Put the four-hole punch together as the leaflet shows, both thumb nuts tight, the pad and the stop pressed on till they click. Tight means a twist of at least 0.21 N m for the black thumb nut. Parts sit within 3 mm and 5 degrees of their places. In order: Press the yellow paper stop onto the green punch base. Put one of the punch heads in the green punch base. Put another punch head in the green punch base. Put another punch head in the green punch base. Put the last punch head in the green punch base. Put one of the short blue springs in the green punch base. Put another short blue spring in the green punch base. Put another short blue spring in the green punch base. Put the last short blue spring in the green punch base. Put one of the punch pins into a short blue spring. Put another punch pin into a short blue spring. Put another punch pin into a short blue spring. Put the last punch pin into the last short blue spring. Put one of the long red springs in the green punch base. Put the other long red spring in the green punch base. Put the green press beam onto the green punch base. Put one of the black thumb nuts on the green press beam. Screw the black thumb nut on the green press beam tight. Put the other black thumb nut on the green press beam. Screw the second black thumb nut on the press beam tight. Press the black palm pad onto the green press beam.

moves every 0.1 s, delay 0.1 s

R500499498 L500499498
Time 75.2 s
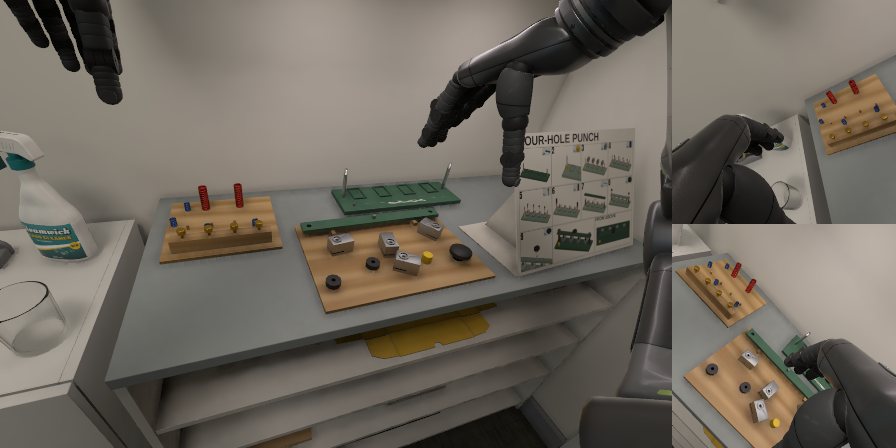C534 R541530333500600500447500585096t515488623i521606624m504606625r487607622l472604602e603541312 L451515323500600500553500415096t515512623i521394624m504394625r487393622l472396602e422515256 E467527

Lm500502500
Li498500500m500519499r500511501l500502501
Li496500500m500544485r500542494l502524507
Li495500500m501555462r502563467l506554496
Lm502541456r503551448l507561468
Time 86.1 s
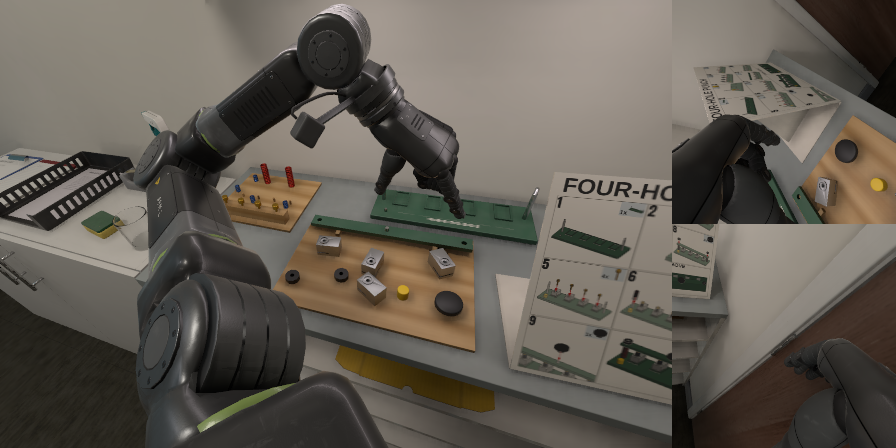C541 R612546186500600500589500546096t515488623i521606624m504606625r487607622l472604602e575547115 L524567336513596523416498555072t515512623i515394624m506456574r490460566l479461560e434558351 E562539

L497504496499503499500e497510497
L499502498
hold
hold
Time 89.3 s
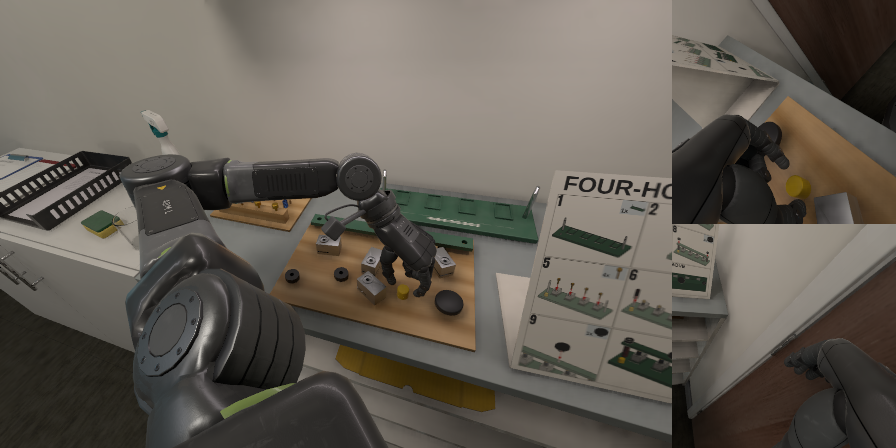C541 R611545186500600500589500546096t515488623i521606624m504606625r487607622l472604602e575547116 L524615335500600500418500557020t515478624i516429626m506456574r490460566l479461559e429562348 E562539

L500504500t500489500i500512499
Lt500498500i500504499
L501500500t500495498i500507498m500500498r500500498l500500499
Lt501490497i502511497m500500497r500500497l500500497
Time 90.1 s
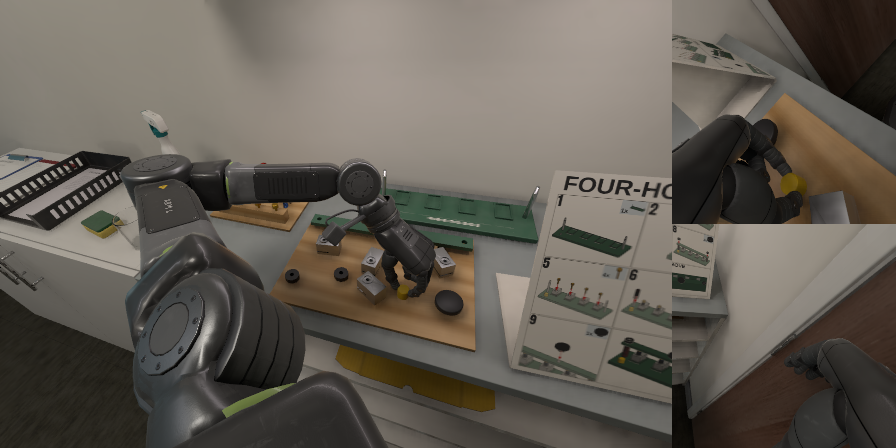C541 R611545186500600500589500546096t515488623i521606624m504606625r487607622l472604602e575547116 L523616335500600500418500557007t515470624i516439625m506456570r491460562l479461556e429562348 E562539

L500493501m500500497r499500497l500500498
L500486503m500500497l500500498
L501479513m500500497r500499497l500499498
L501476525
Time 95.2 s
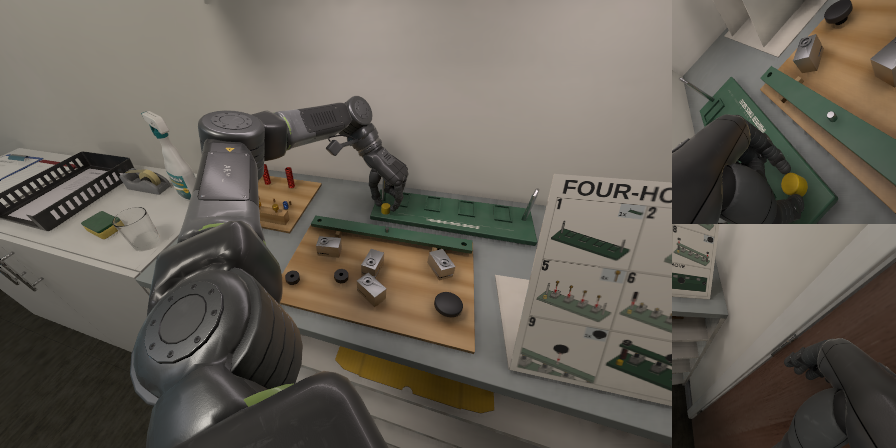C541 R612546186500600500589500546096t515488623i521606624m504606625r487607622l472604602e575547115 L524614397499600498418500557015t515474624i515433625m507455563r490457557l478459551e456552359 E562539

L501487497500499500500t500508500i500491500m500502508r501503505l500501503
L504481490501496500500m500501508r500502505l501501505
L509478481502493499500r500501504l501501504
L512483474503489498500m500499503r500500503l501500504
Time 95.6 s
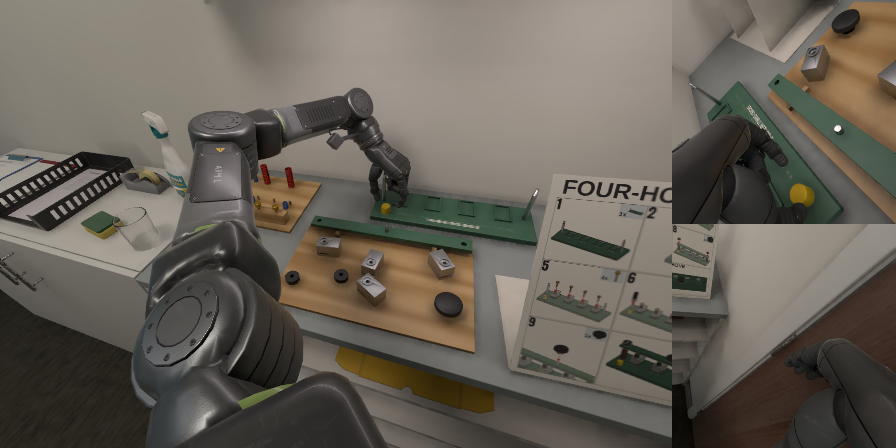C541 R612546186500600500589500546096t515488623i521606624m504606625r487607622l472604602e575547115 L526607393500600500415500553027t515482624i515424625m507457573r490459564l479461557e451552358 E562539

L513491470505485498500r500500502l500500502
L514496468505483498500
L515496468505483497500r500500501
L515496468505483498500e484510491
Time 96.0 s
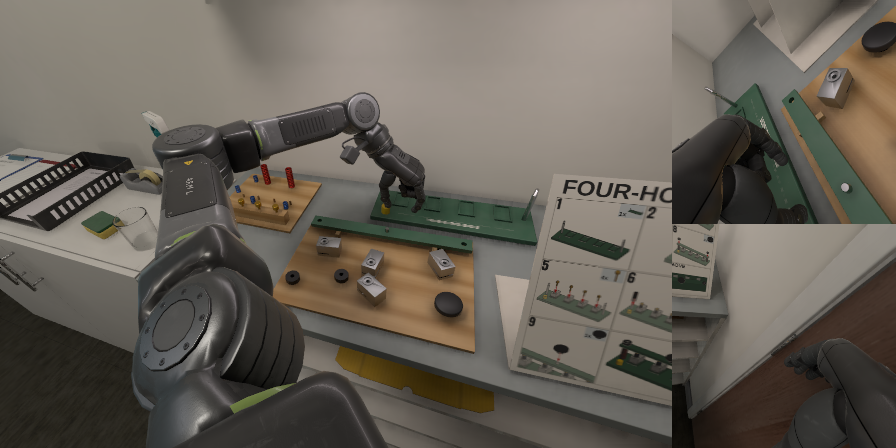C541 R612546186500600500589500546096t515488623i521606624m504606625r487607622l472604602e575547115 L532605380502600508405499531028t515483624i515424625m507456574r490460566l478461559e440556354 E562539

L515496467505483498500e489509494
L516497468505483499500e495504496
L516496468505482499500e501499500
L516497468506482500500
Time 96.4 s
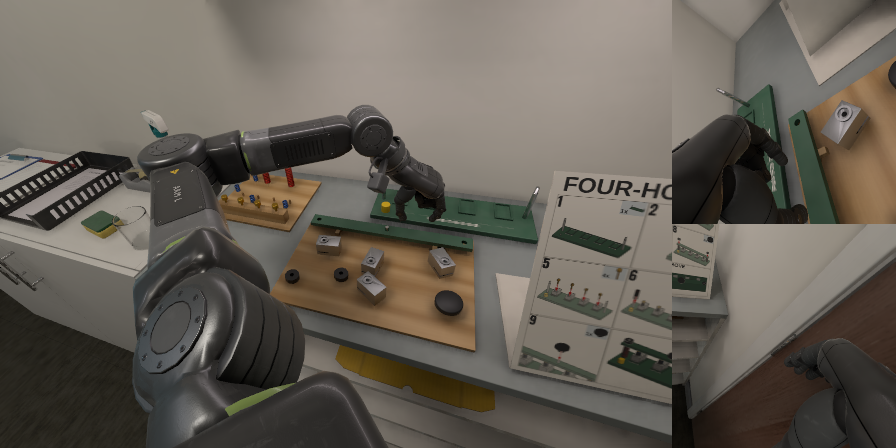C541 R611546186500600500589500546096t515488623i521606624m504606625r487607622l472604602e575547115 L538602366501599516400500505028t515483624i515424625m507456574r490460566l478461559e437557352 E562539

L515498469506483500500
L516499468505483500500
L515501470505484501500
L512507479503490500500
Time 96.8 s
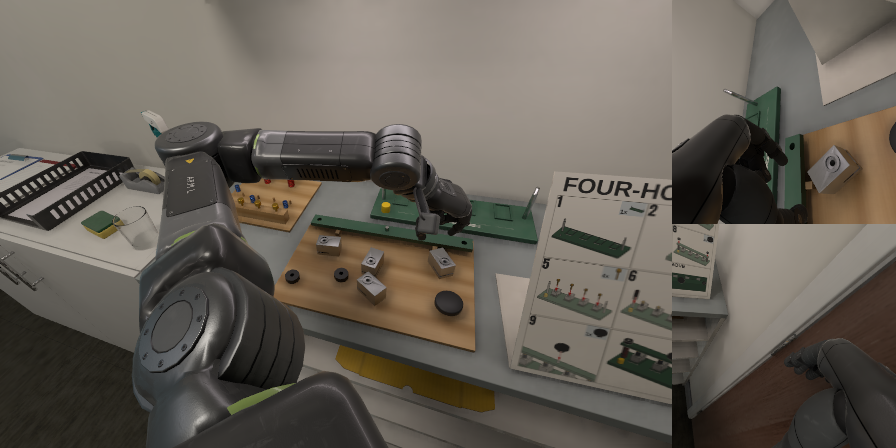C541 R611546186500600500589500546096t515488623i521606624m504606625r487607622l472604602e575547116 L543602354496597523401500483028t515483624i515424625m507456574r490460566l478461559e443554355 E562539

L507513488501495500500
L502510495
hold
hold
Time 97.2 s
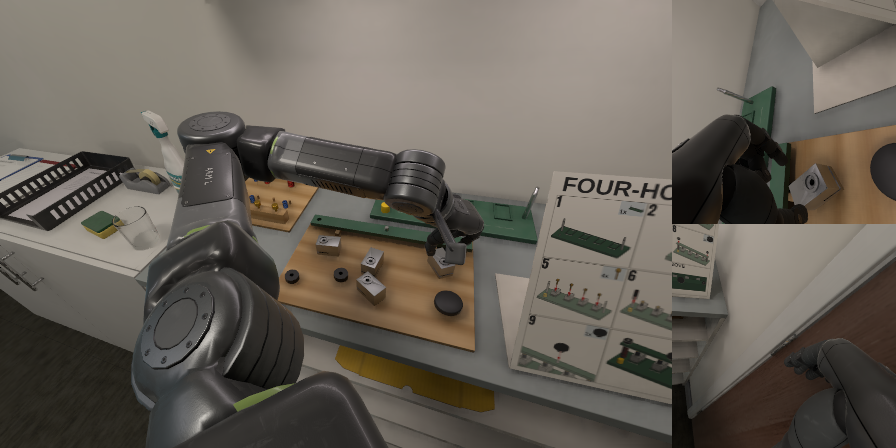C541 R611546186500600500589500546096t515488623i521606624m504606625r487607622l472604602e575547115 L545606350494597525403500476028t515483624i515424625m507456574r490460566l478461559e450552358 E562539

hold
L500507500e500499501
L500514500e500500501
L500516501e501501501
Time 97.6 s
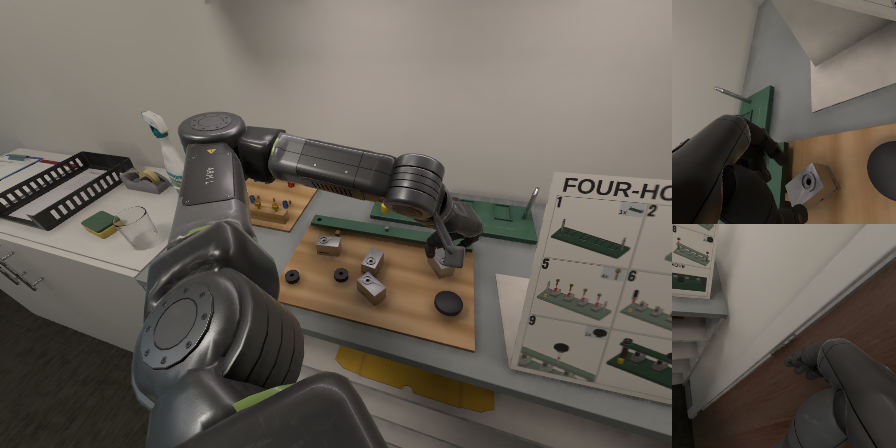C541 R611546186500600500589500546096t515488623i521606624m504606625r487607622l472604602e575547116 L545608350494597525403500476028t515483624i515424625m507456574r490460566l478461559e450552358 E562539

L500514500t500497500i500502500e500501501
L500509500t500492500i500508500
L500505500t500488500i500511500
Lt500489500i500511500
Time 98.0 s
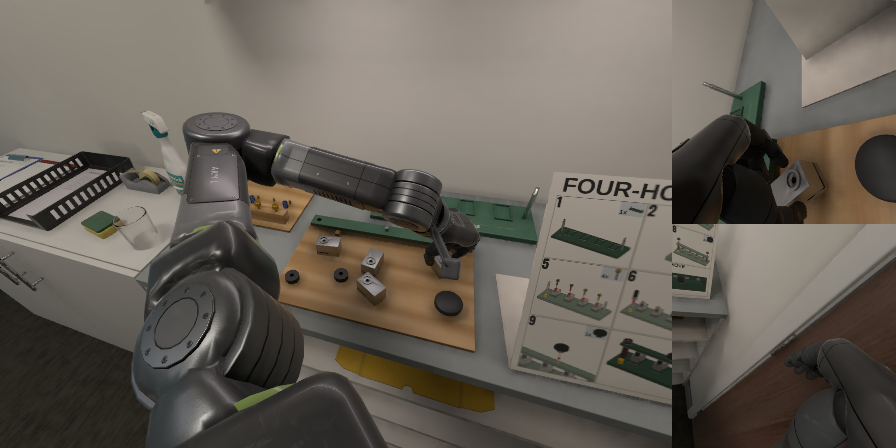C541 R611546186500600500589500546096t515488623i521606624m504606625r487607622l472604602e575547115 L545613350494597525403500476018t515476624i515430625m507456574r490460566l478461559e451552358 E562539

Lt500497499i500503499m500500499
Lt501491497i501509497m500500497r500500498l500499498
Lt502482494i503517494r500500497l501500497
Lt502480494i503518494m500500497l501499497
Lt502479494i503520494m500500497r500500497l501499498
Lm500500497r500500497l501499498
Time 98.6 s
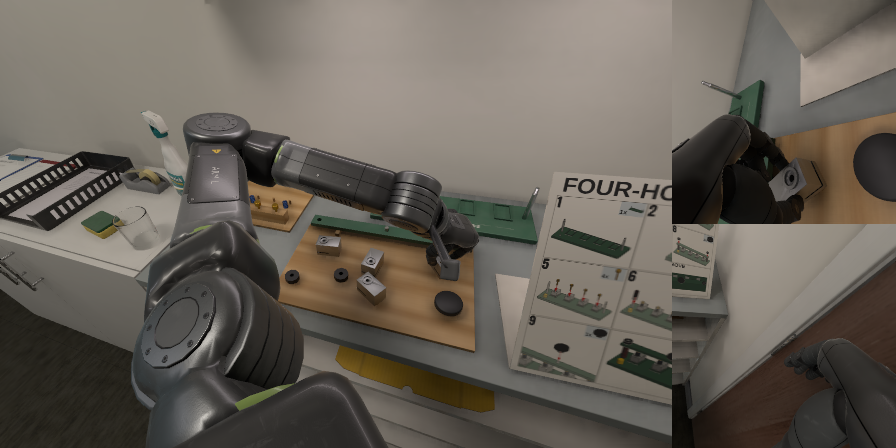C541 R611546186500600500589500546096t515488623i521606624m504606625r487607622l472604602e575547115 L545614350494597525403500476013t515473624i516434625m507456571r490460563l479460556e451552358 E562539

Lm500500497l500500498
Lm500500497r500500497l500500498
hold
Lm500500497r500499497l500499498
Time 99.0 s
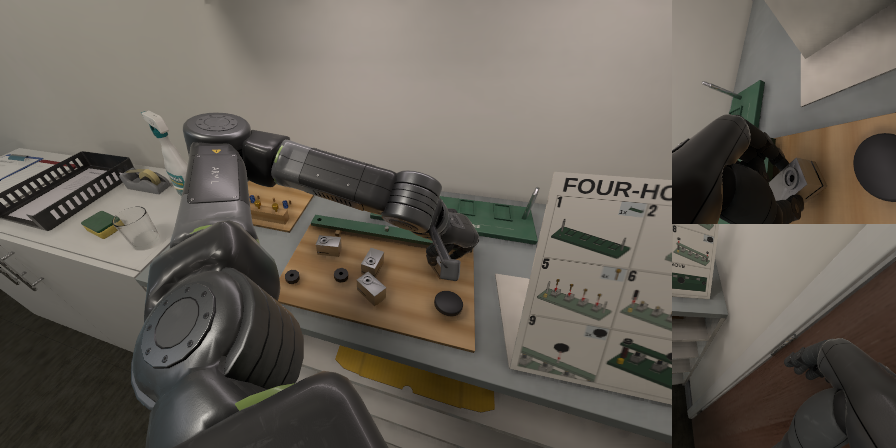C541 R611546186500600500589500546096t515488623i521606624m504606625r487607622l472604602e575547115 L545614350494597525403500476013t515473624i516434625m507456566r490459559l479460553e451552358 E562539

hold
Lm500500497l500499498
Lm500499498r500499498
L500495500
L500489500
L504481506500502499500r499499499
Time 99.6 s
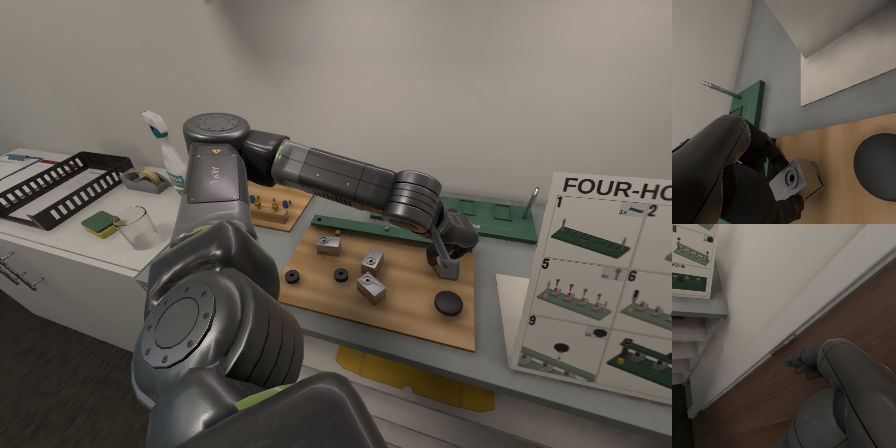C541 R611546186500600500589500546096t515488623i521606624m504606625r487607622l472604602e575547115 L545613350494597525403500476013t515473624i516434625m507455563r490458556l478459551e451552358 E562539

L510475517501505499500
L517477528502510498500
L523486537502514498500
L525493543502517497500
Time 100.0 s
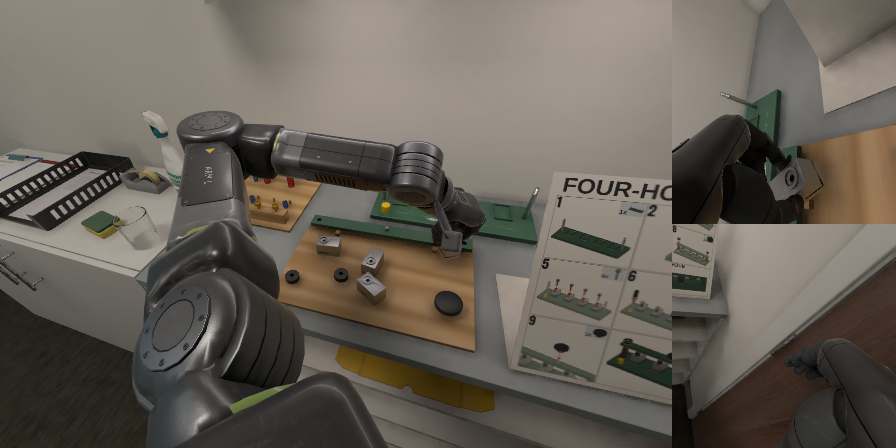C541 R611546186500600500589500546096t515488623i521606624m504606625r487607622l472604602e575547116 L549605357497596527401502484013t515473624i516434625m507455563r490458556l478459551e450551358 E562539

L526496544502518497500e513494504
L526498544502517496500e519493505
L525498545503517496500e524494506
L524499543503517496500e528497505
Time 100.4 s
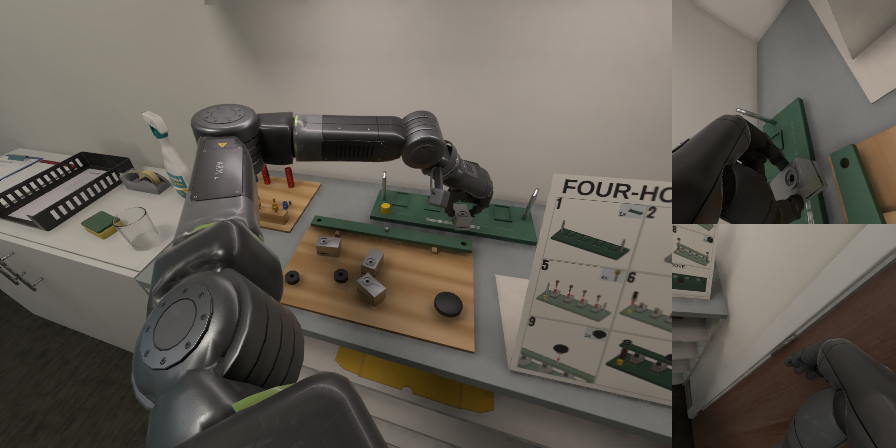C541 R612546186500600500589500546096t515488623i521606624m504606625r487607622l472604602e575547115 L561604375508596528401506510013t515473624i516434625m507455563r490457556l478459551e457550359 E562539

L524500540502516496500
L519505532501512497500
L510511518501506498500
L503511507
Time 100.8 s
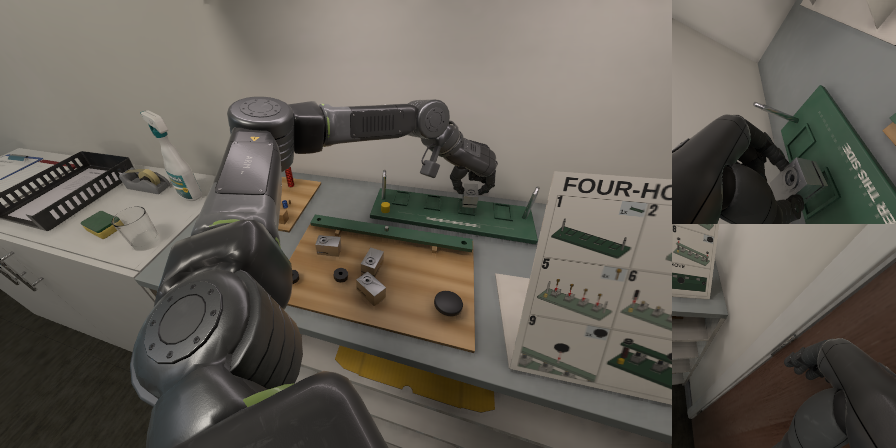C541 R611546186500600500589500546096t515488623i521606624m504606625r487607622l472604602e575547115 L571604392519594527406510532013t515473624i516434625m507455563r490457556l478459551e469549361 E562539

L500504501
hold
hold
hold
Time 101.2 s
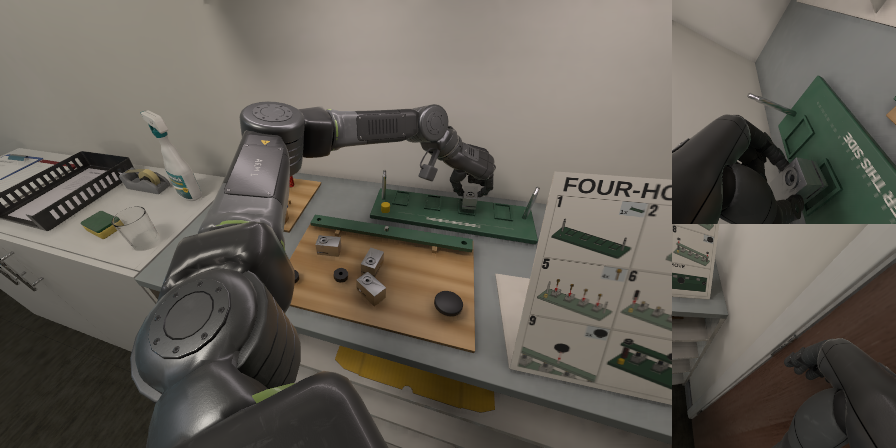C541 R611546186500600500589500546096t515488623i521606624m504606625r487607622l472604602e575547115 L572608394520594527406510533013t515473624i516434625m507455563r490457556l478459551e472551361 E562539

hold
hold
L499497499
hold
hold
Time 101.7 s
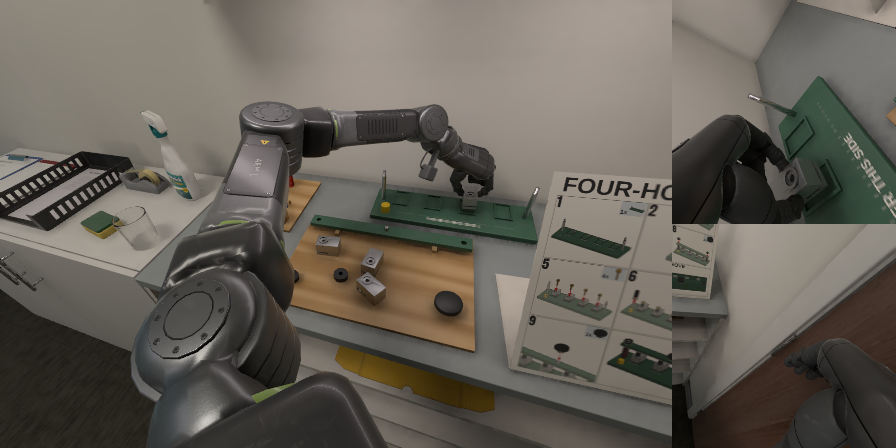C541 R611546186500600500589500546096t515488623i521606624m504606625r487607622l472604602e575547115 L572608394520594527406510533013t515473624i516434625m507455563r490457556l478459551e471551361 E562539

L499498499
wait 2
L499501499502499498500
L498503498503499496500
L498504498
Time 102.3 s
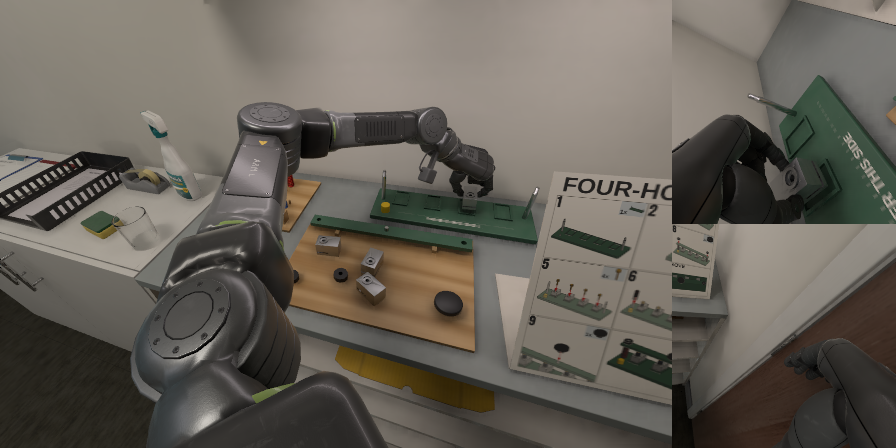C541 R611546186500600500589500546096t515488623i521606624m504606625r487607622l472604602e575547115 L572608394522593529406512533013t515473624i516434625m507455563r490457556l478459551e470551361 E562539

L498503499501500499500
L496502498
L494500496500500501500
L497499497499500504500
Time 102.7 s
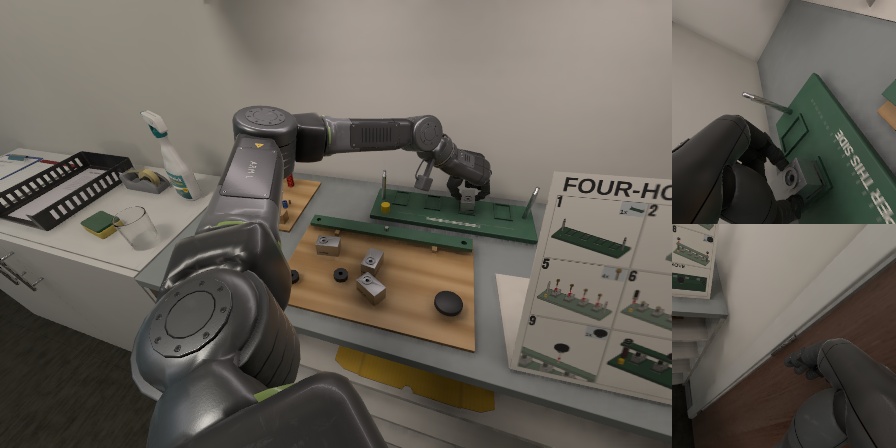C541 R611546186500600500589500546096t515488623i521606624m504606625r487607622l472604602e575547115 L571610394523592530406513533013t515473624i516434625m507455563r490457556l478459551e468552361 E562539

L500500499498500507500
L501501500498500508500
L501502500498500508500
L501502500
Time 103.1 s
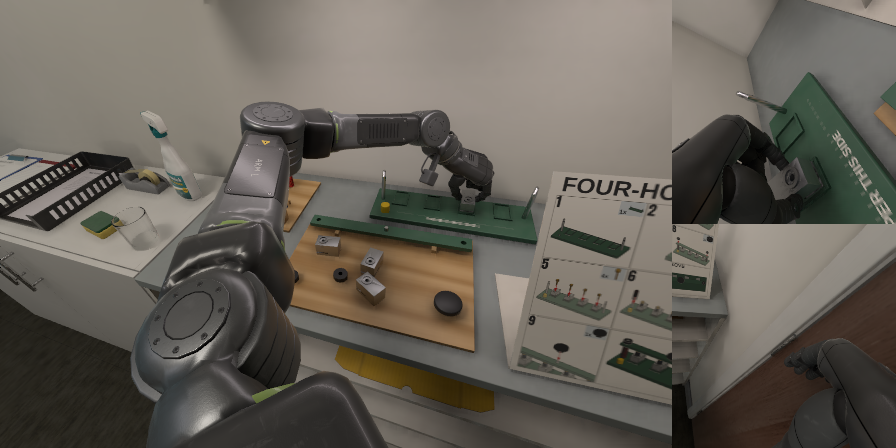C541 R611546186500600500589500546096t515488623i521606624m504606625r487607622l472604602e574547115 L571611394515595528406505533013t515472624i516433625m507455563r490457556l478459551e471551361 E562539

L500502500
L499501499500500501500
L499500499
hold
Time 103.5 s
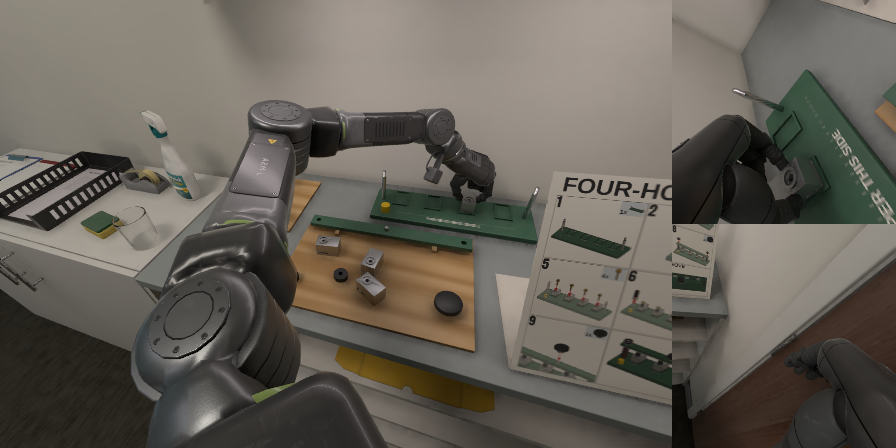C541 R611546186500600500589500546096t515488623i521606624m504606625r487607622l472604602e575547115 L572611394512595528405503532013t514472624i515433625m507455563r490457556l478459551e474551361 E562539

hold
Lt503485496i502516495
Lt501495499i501506499
Lt500501500i500499500
Lt500501500i500499500
Lt500502500i500499500
Lt500502500i500499500
Lt500506500i500495500m500501502r500501501l500501501
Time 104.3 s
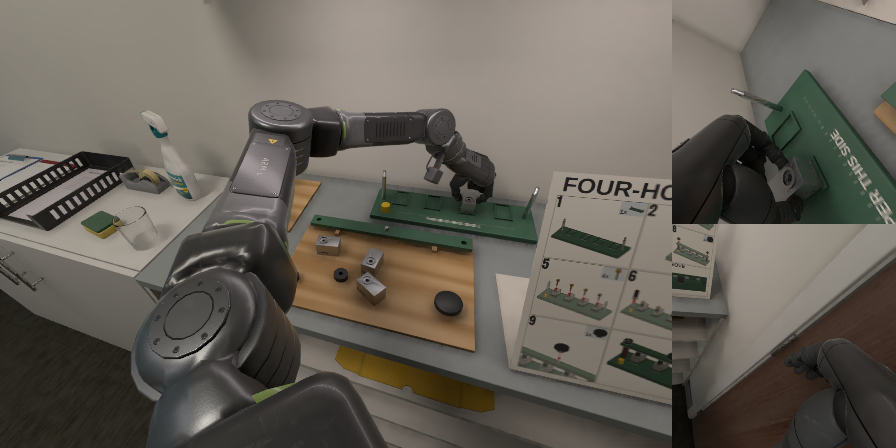C541 R611546186500600500589500546096t515488623i521606624m504606625r487607622l472604602e575547115 L572612394512595528405502532017t514474624i515430626m507455563r490457556l478459551e475551361 E562539

L499497500t501506500i500494499m500501505r500503503l501502503
L499492500i500497500m500502507r500502506l501502505e500495500
L499485499i500499500m500501507r500501504l500501503e497491499
L493478494t500503500i500499500m499500506r500500503l500500502
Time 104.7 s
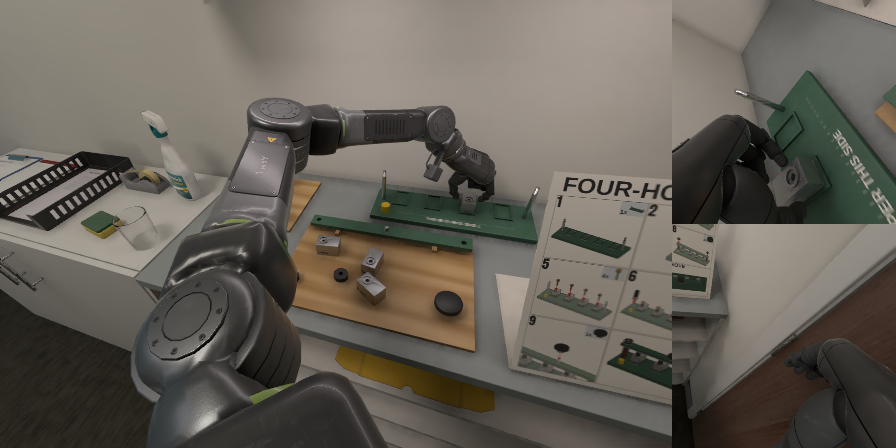C541 R611546186500600500589500546096t515488623i521606624m504606625r487607622l472604602e575547115 L571608394512595528405502532024t515480624i515425625m507457570r490460561l479461555e474549361 E562539

L484474488500501500500r500499504l500500502
L471481480500502501500r500500504
L461492474499503501500m500500501r500499503
L456498470499504501500r500500502l501500502
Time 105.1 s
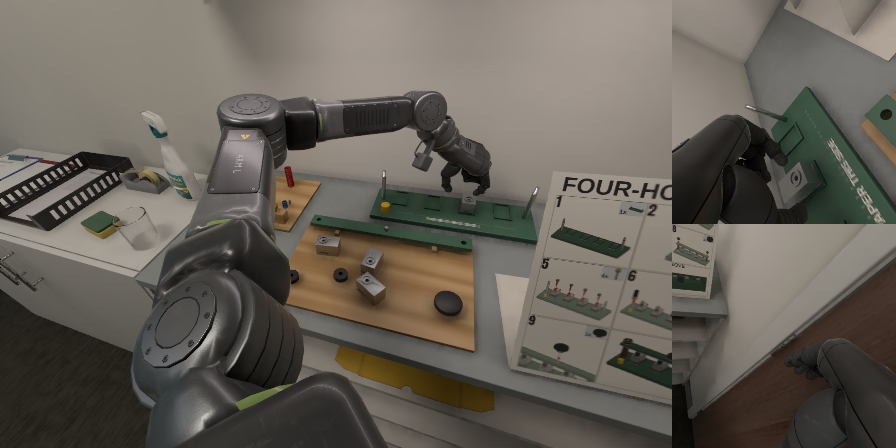C541 R611546186500600500589500546096t515488623i521606624m504606625r487607622l472604602e575547115 L560601386512595527406502535027t515482624i515424625m506456574r490460565l478461557e460549360 E562539

L455499469499504501500
L457499470498504501500
L458499470498504501500l500500501
L457499469499504501500
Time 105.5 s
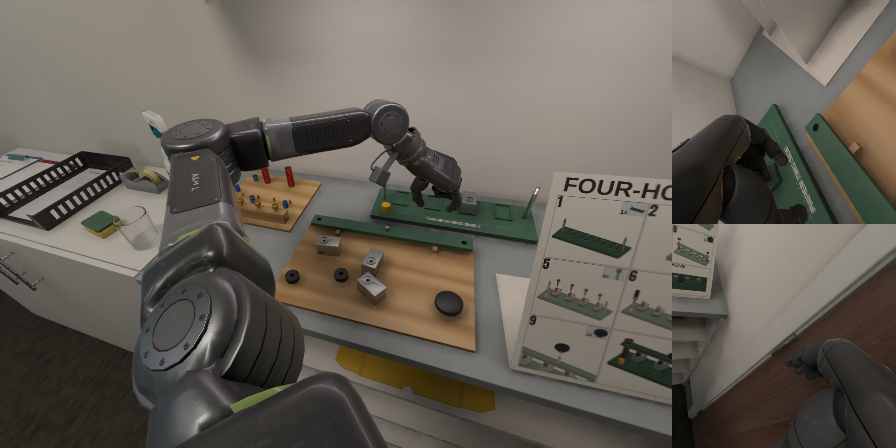C541 R611546186500600500589500546096t515488623i521606624m504606625r487607622l472604602e575547115 L541601373513596526409501540027t515483624i515424625m506457574r490460566l479461559e440556354 E562539

L457499470499504501500e461521476
L457500470499504502500e462523474
L458500470498504502500e466524472
L459502472498503502500
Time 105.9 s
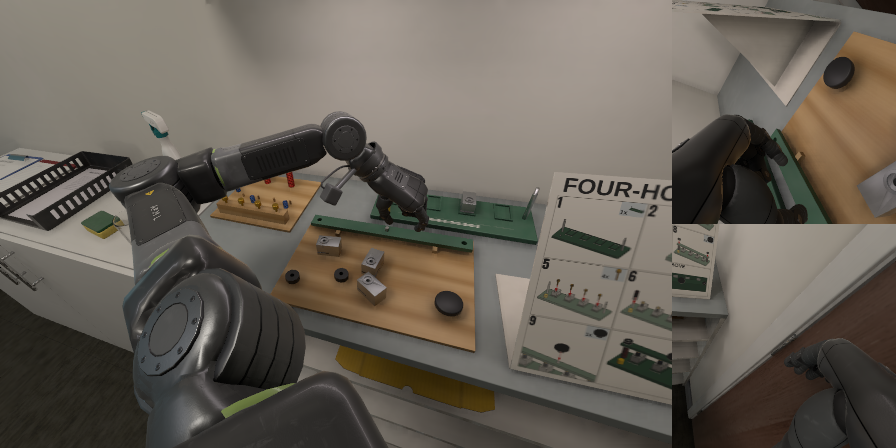C541 R611546186500600500589500546096t515488623i521606624m504606625r487607622l472604602e575547115 L525601362513596525411501545027t515483624i515424625m506457574r490460566l479461559e427563346 E562539

L464504475499503501500
L476510483499502501500
L488514492
L496511497
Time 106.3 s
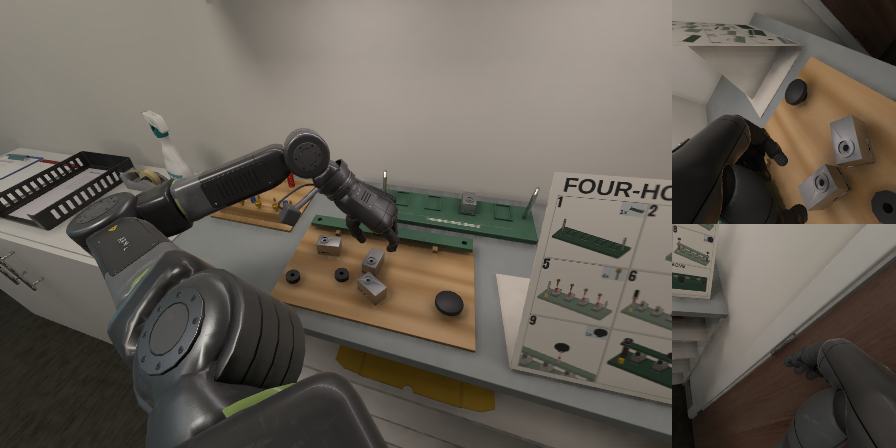C541 R612546186500600500589500546096t515488623i521606624m504606625r487607622l472604602e575547116 L511605352513596523412500548027t515483624i515424625m506457574r490460566l479461559e414571333 E562539

hold
hold
hold
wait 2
L502500501
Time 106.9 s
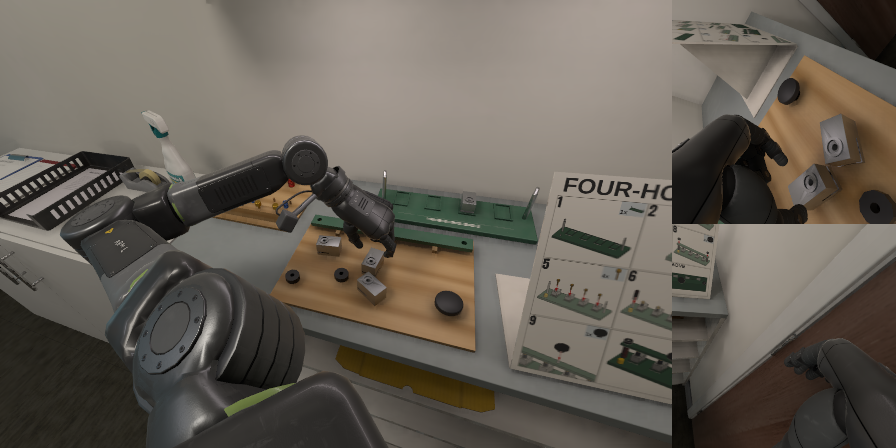C541 R611546186500600500589500546096t515488623i521606624m504606625r487607622l472604602e575547116 L511606352512597523412500548027t515483624i515424625m506457574r490460566l479461559e413571332 E562539

L503501502
hold
hold
hold
L500507500
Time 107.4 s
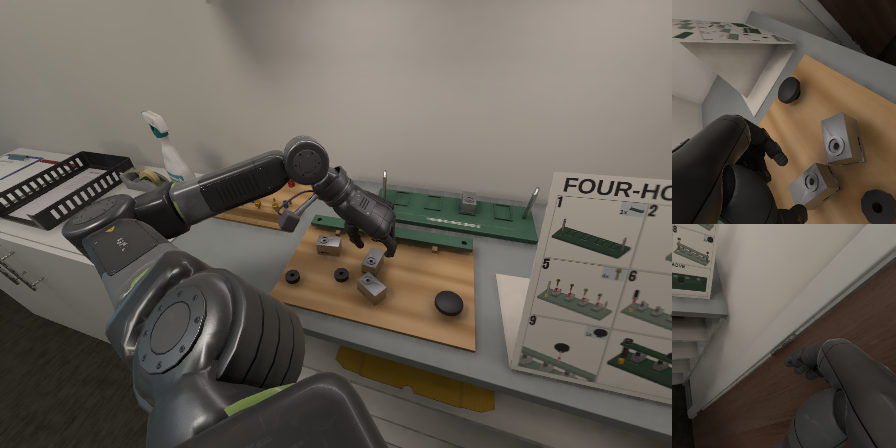C541 R611546186500600500589500546096t515488623i521606624m504606625r487607622l472604602e575547116 L511606352512597523412500548027t515483624i515424625m506457574r490460566l479461559e414570332 E562539

L500514500e500502498
L501516501e500505498
L501514501t501498500i500502500e499503498
L501509500t501492500i500508500
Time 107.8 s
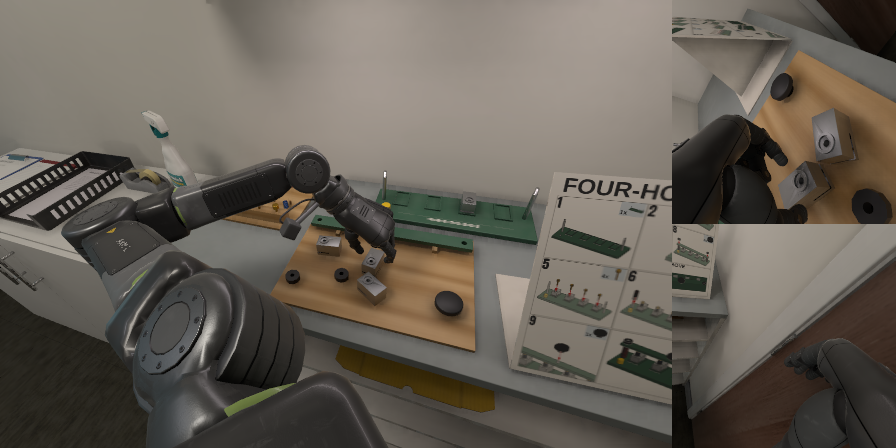C541 R612546186500600500589500546096t515488623i521606624m504606625r487607622l472604602e575547116 L511611352512597523412500548027t515483624i515424625m506457574r490460566l479461559e413572332 E562539

L501505500t500489500i500511500
Lt500490500i500511500
Lt500501500i500501500
Lt501494498i501506498m500500498r500500498l500500499
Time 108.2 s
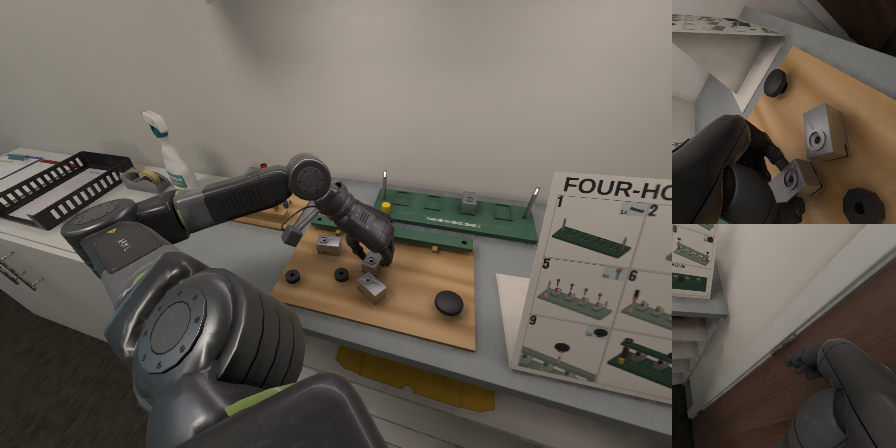C541 R611546186500600500589500546096t515488623i521606624m504606625r487607622l472604602e575547116 L511614352512597523412500548015t515475624i515433625m506457574r490460566l479461559e413571331 E562539

L501500501t501485496i502514495m500500497r500500497l501500497
Lt502480494i503518494m500500497
Lm500500497r500500497l501499497
L501498501t502479494i503520494m500500497r500500497l501499498
L501492501m500500497l500500498
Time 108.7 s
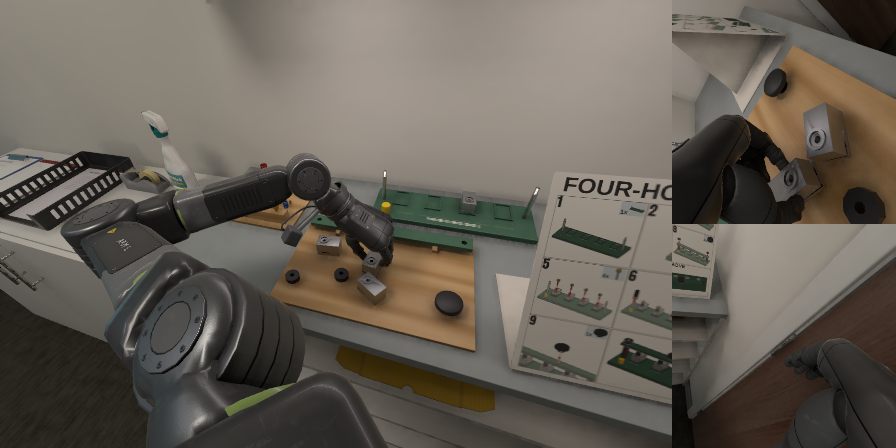C541 R611546186500600500589500546096t515488623i521606624m504606625r487607622l472604602e575547116 L511614352512597523412500548013t516473623i516434625m506457571r490460563l479461556e413571331 E562539

L503485502m500500497r500500497l500500498
L511478510i502520493m500500497l500500498
L520475520501499501500
L528481530502497502500m500500497r500499497l500499498
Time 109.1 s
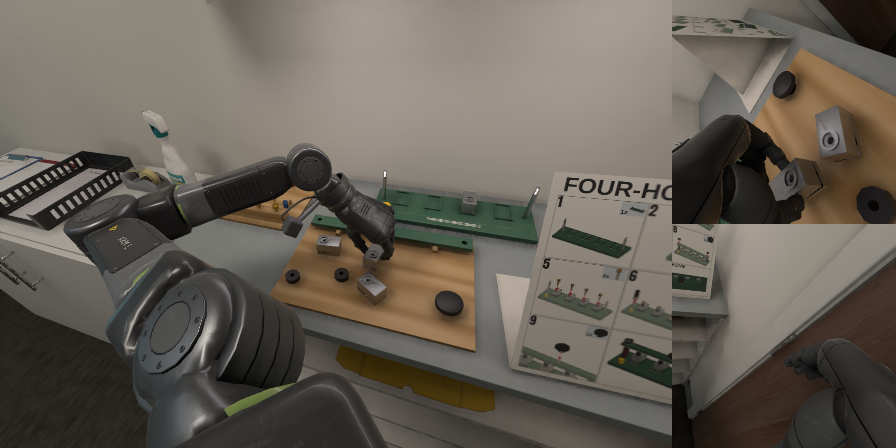C541 R611546186500600500589500546096t515488623i521606624m504606625r487607622l472604602e575547116 L513608354513597523412500548013t516473624i517434625m506456567r490460559l479460554e415570334 E562539

L534491536503496501500
L537496539503496501500
L536497539503496501500m500499499r500499499l500499499
L536498539503496501500
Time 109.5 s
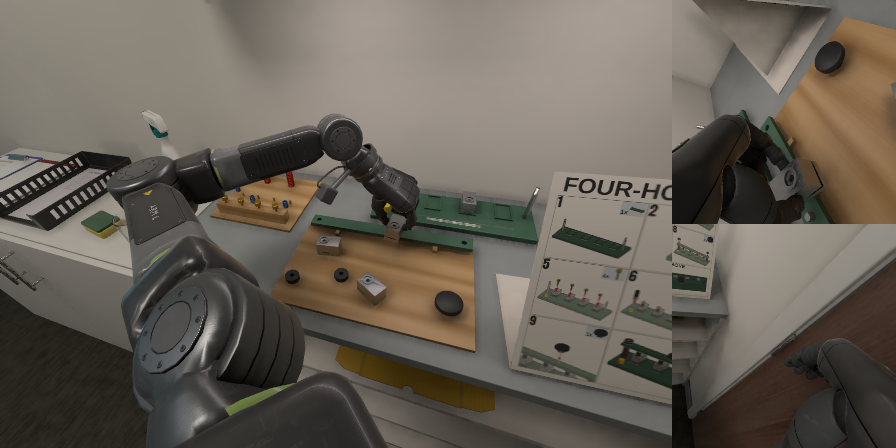C541 R611546186500600500589500546096t515488623i521606624m504606625r487607622l472604602e575547115 L528604371509596527410496543013t516473624i517434625m506456564r490459557l478459552e432559350 E562539

L535498539504496502500
L535498539504495502500m500499499r499499499
L536498539504495501500e544482516
Re498498500 L533500536503496501500e543482512
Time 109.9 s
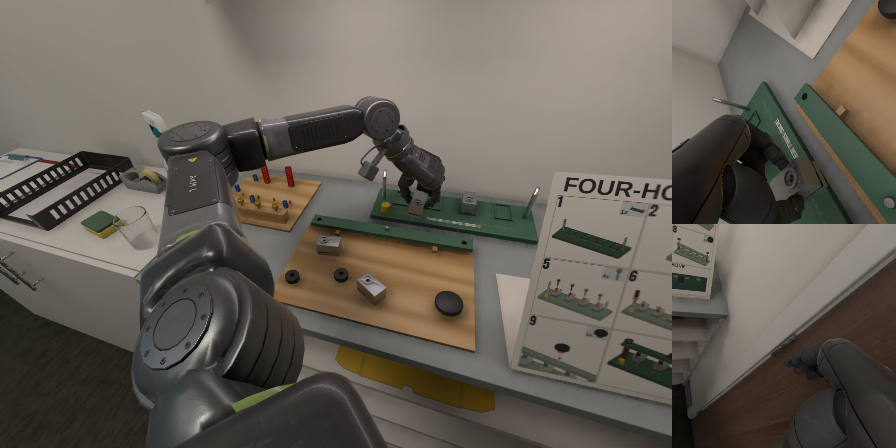C541 R611546186500600500589500546096t515488623i521606624m504606625r487607622l472604602e575547115 L541603386504595531407492537013t516473624i517434625m506455563r490458556l478458551e446553356 E562539

L530502533503497501500
L520508522
L509513511
L501509504
